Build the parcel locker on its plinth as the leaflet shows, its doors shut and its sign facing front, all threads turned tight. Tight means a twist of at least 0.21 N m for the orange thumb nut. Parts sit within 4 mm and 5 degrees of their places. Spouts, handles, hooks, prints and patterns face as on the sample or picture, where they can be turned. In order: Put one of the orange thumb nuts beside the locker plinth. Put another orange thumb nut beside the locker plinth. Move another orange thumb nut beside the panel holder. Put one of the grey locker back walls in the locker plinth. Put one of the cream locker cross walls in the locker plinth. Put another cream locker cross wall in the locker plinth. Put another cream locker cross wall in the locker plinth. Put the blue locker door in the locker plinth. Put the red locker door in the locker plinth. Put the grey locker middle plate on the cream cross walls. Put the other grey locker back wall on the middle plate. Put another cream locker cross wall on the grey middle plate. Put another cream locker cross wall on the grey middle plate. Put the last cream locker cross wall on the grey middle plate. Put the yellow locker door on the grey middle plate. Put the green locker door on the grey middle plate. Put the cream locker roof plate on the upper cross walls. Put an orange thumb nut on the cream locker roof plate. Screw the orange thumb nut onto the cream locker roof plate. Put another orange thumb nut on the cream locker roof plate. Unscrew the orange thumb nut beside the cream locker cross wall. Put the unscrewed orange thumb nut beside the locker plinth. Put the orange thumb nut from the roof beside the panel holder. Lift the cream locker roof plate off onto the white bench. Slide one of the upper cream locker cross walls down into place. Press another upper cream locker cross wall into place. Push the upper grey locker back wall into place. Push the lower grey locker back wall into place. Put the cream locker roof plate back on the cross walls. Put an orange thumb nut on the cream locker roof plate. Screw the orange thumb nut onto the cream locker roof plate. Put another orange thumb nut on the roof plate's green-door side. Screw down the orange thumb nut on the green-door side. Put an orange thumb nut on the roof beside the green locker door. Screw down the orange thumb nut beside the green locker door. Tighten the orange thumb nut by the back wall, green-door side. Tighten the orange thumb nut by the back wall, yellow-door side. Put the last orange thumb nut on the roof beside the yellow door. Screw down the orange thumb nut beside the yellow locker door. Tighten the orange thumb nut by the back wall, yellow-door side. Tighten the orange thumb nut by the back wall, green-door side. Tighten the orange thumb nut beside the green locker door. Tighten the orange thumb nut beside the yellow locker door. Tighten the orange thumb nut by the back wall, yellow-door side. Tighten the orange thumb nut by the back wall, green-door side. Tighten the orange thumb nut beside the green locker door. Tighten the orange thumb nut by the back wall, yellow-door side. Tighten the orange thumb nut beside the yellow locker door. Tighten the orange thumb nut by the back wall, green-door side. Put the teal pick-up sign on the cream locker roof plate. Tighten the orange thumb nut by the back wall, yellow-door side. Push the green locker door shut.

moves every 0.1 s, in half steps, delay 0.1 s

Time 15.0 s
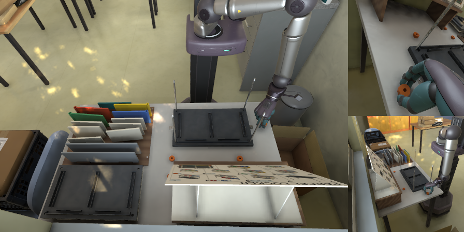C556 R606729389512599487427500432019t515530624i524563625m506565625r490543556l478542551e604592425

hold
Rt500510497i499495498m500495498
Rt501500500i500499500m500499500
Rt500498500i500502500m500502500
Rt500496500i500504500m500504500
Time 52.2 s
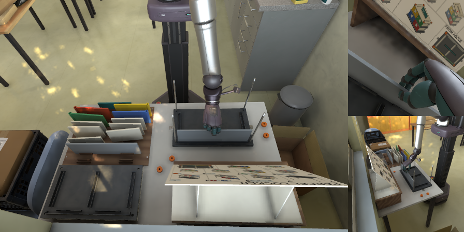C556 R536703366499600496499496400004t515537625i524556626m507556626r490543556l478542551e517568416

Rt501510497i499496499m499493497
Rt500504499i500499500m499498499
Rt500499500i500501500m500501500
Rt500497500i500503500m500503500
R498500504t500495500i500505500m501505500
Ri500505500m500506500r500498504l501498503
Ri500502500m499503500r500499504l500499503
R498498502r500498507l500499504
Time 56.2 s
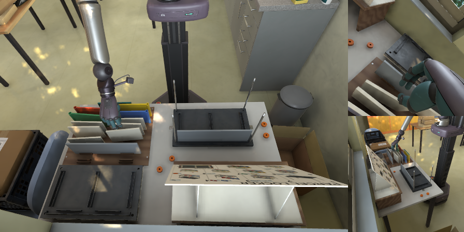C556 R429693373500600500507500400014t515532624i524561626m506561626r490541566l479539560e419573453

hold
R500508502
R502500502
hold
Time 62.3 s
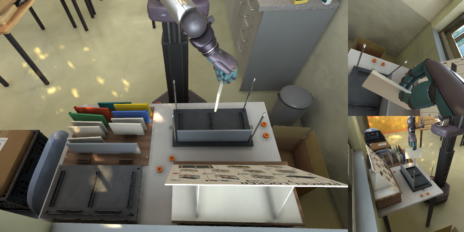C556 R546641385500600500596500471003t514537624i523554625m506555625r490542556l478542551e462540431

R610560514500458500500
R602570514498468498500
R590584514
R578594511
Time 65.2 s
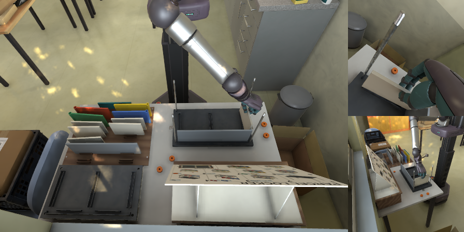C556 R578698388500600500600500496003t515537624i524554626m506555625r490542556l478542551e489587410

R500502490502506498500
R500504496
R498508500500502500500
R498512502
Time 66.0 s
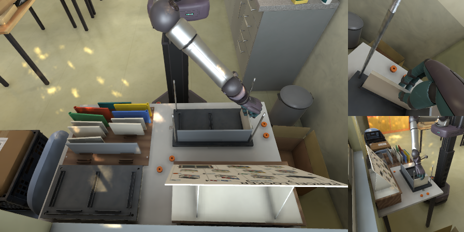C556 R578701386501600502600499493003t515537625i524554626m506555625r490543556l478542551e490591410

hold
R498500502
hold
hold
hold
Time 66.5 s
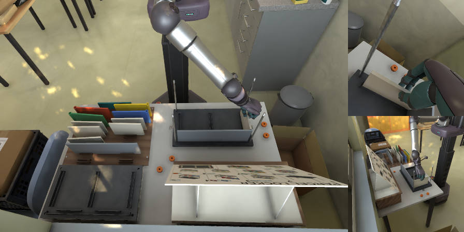C556 R578703386501600501600499493003t515537625i524554626m506555625r490543556l478542551e490592411

Rt501507498i499497499m500497499
Rt499500500i500499500m500499500
Rt500498500i500502500m500502500
Rt500496500i500504500m500504500
Rt500496500i500505500m500505500
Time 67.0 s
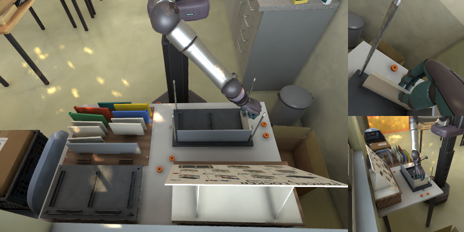C556 R578703386501600501600499493007t514534625i524555626m506556625r490543556l478542551e490592411

Rt500497500i500505500m500503500r500500501
Rt500499500i500504500r500499502l501498503
Rt501501500m500501500r500498506l500498505
R498484502r500499504l500499504
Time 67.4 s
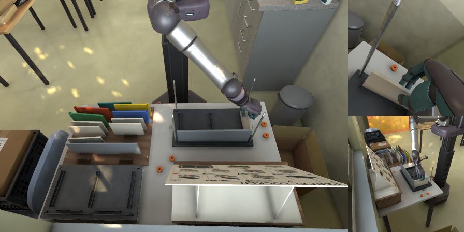C556 R578703386501600501600499493014t514532625i524561626m506560625r490541558l478540553e490592411

R498458502i500500499l500500502
R486426502r500498503l501500502
R464402501r500498504
R436396501500506500500
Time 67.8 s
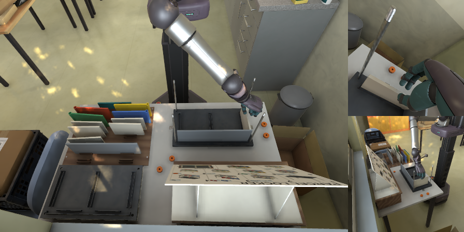C556 R576693386501600501600499493014t515532625i524561625m506561625r490539563l479540557e487583411

R410404500500516500500r500500502l500500502
R392418500500528500500
R380434500500538500500r500501501l500500502
R372444500500544500500r500501501
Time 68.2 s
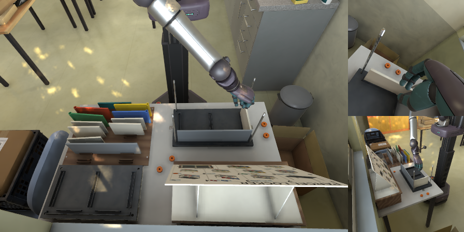C556 R560678386501600500598499480014t515532625i524561625m506561625r490539565l478540559e474566415

R366454499502548500500
R364458497502548500500
R362464497502548502500
R360468497500546502500
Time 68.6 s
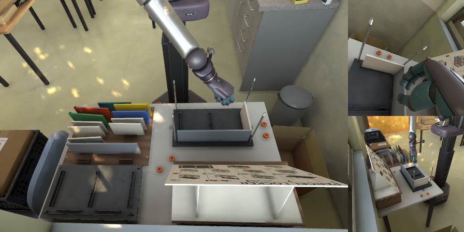C556 R538671385501600501589499454014t515532625i524561625m506561625r490540566l478540559e462553424

R358472499500544502500
R358474499500544500500
R358478499500544500500
R358480497500544500500
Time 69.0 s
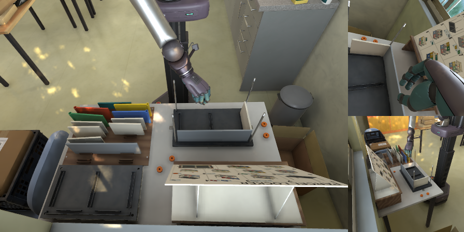C556 R514667385501600501573500432014t515532625i524561625m506561625r490540566l478540559e450545435

R360482497500544502500
R360484497500544502500
R360488497500544502500
R360494499500546502500
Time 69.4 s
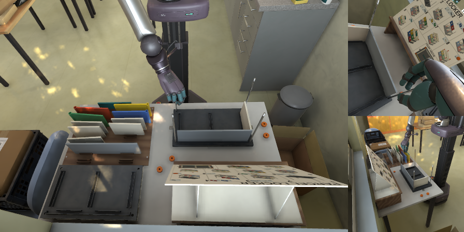C556 R490664384501600500554500416014t515532625i524561625m506561625r490540566l478540559e441540445

R362498499500546500500
R366504499500548500500
R368510498500548502500
R374518498500550502500
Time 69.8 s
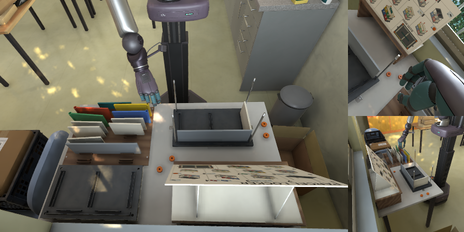C556 R467665383501600500528500404014t515532625i524561625m506561625r490540566l478540559e436539452

R380524498500550502500
R386534500500548502500
R392544500500542502500
R400560500500530502500
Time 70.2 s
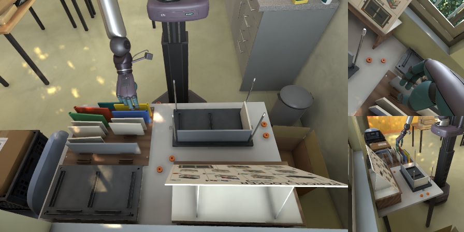C556 R447670383501600500501500400014t515532625i524561625m506561625r490540566l478540559e434542452

R408574498
R422588501
R440600501500502500500
R460602501
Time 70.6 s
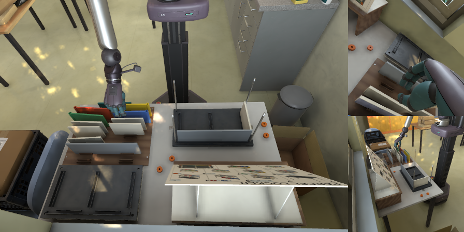C556 R433684382500600501494501400014t515532625i524561625m506561625r490540566l478540559e425555452

R476598502
R488576502
R496544502
R500518502
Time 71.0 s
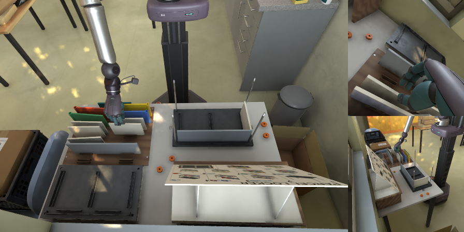C556 R430698382501600501493501400014t515532625i524561625m506561625r490540566l478540559e421567452

hold
hold
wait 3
R504498502
hold
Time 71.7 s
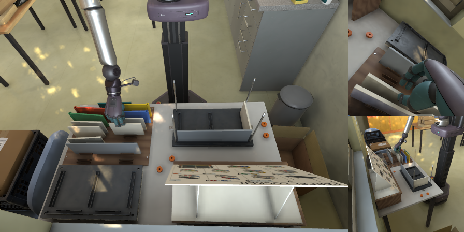C556 R430699382500600501493501400014t515532625i524561625m506561625r490540566l478540559e420570451

hold
hold
R504510502498500500500
R504520500
R504528502
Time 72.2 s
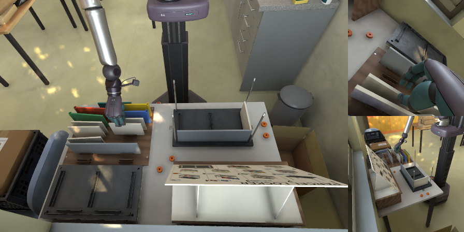C556 R430700382500600500493500400014t515532625i524561625m506561625r490540566l478540559e420571451

R502526500
R502524500
R500522498
hold
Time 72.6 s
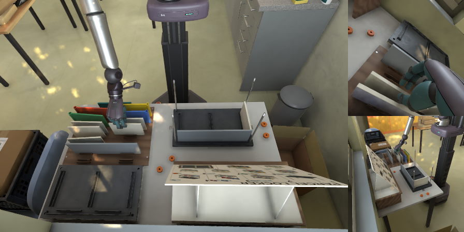C556 R430704382500600500493500400014t515532625i524561625m506561625r490540566l478540559e420576451

R502508500
hold
hold
hold
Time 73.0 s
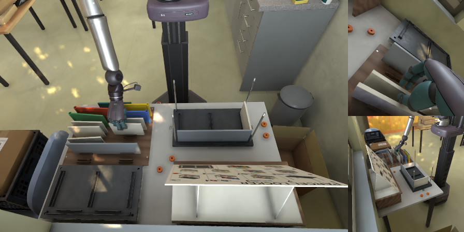C556 R430706381500600500493500400014t515532625i524561625m506561625r490540566l478540559e420577450

Rt500507499i500496500m500495500
hold
Rm500495500
Rt500499500i500496500m501500500
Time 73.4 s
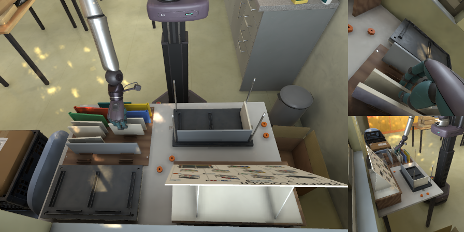C556 R430706382500600500493500400006t515537624i524558625m506557626r490540566l478540559e420577450

Ri500496500
Ri500495500
Rt500506499i499500500m499497499
Rt501512497i499499499m499494498r500500497l501500498
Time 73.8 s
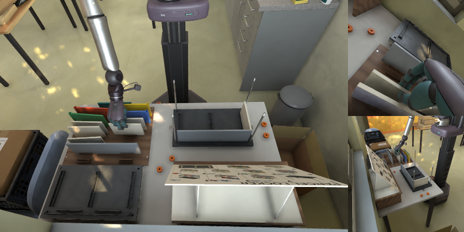C556 R430706382500600500493500400006t515535625i524555626m507557625r490540566l478540559e420577450

R500494502t501516495i498497498m499493497
R500470502t501513495i499495497r500500497l501500497
R500438502t501512496i499493498m500493497r500500497
R500402502r500500497l500500498
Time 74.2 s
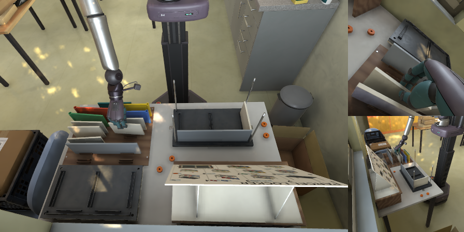C556 R430702381500600500493500400003t515539624i524557625m506556625r490540562l479540556e420573451

R502378502r500500497l500500498
R506364502
R516362502r500501497l500501498
R540376505500492500500
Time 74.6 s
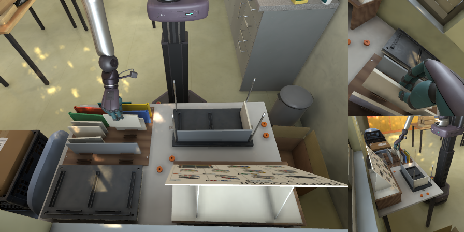C556 R431681382500600499493499400003t515538624i524556626m507556625r490540559l479540554e424554454

R566394507500480500500
R586414508500468500500r500501498l500501498
R594426510500458500500
R598432510500454500500
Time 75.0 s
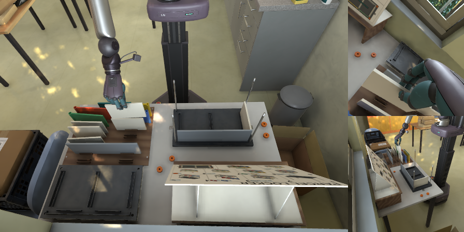C556 R441667382500600499505499400003t515538624i524556626m507556625r490541557l478541552e429543458

R602436510500450500500r499501499
R604438510500450500500
R608440510500450500500
R608442512500452500500
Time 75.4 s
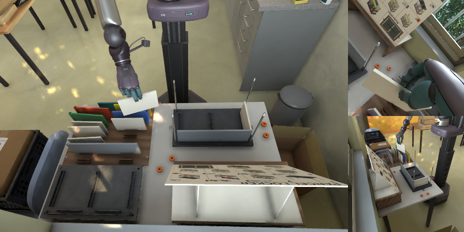C556 R458656384500600499533500406003t515538624i524556626m507556625r490542556l478542551e430537463

R610442510500450500500
R612442510500450500500e510488498
R614444510502450498500e512490492
R614446512502452498500e512494486
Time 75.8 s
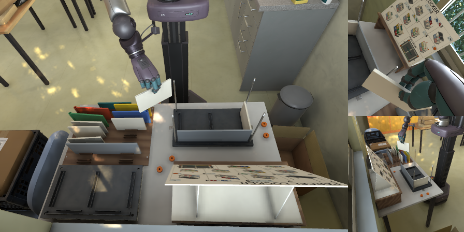C556 R479645385499600500561500421003t515538624i524556626m507556625r490542556l478542551e432534464

R610452512500452498500e510502480
R604458510500450500500e506510474
R600466510500450500500
R594476510500450500500
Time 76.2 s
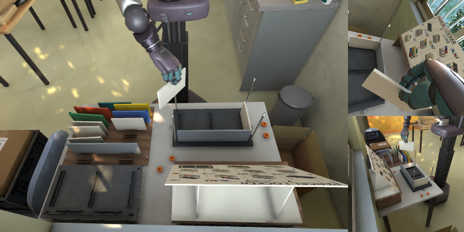C556 R497638387499600500581500442003t515538624i524556626m507556625r490542556l478542551e434535460

R588484508500452498500
R582494510500452498500
R578500507500452500500
R574510509500450500500
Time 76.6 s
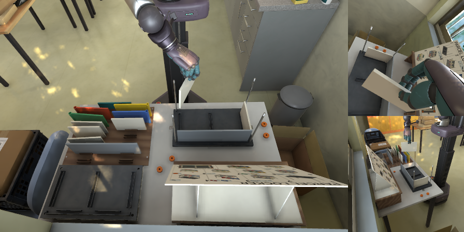C556 R511637388500600500594500467003t515538624i524556626m507556625r490542556l478542551e435540452

R570518507500452500500
R568532507500458498500
R570548507500466498500
R570570509
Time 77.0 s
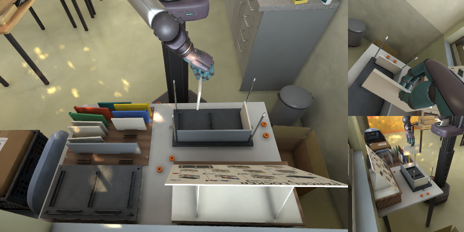C556 R523641389500600500600500492003t515538624i524556626m507556625r490542556l478542551e438549441

R568588507500490500500
R558602509
R546610507
R532614505
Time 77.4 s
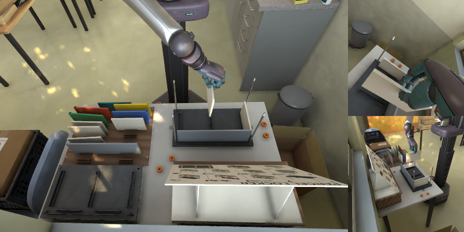C556 R534658389500600501600500497003t515538624i524556626m507556625r490542556l478542551e446558430

R522614504
R514614504
R510614504
R506614504
